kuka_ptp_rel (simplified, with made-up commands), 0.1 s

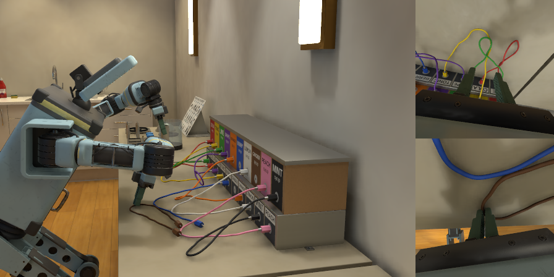R joints 119 21 -97 115 -78 88 77, 335 -60 18, -33 -10 -94, 28 -96 0, 5. L joints 139 64 -81 119 95 -99 56, 479 304 230, 26 0 -96, -1 100 0, 38. Torso joints 306. Base. Camera 302 -1615 557, 19 96 -19, 98 -20 -1

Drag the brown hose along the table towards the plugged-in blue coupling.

R: PTP_REL {A1 -0.33, A2 -2.79, A3 0.34, A4 -2.56, A5 0.19, A6 -0.05, A7 0.53}
R: GRIP(0.3)
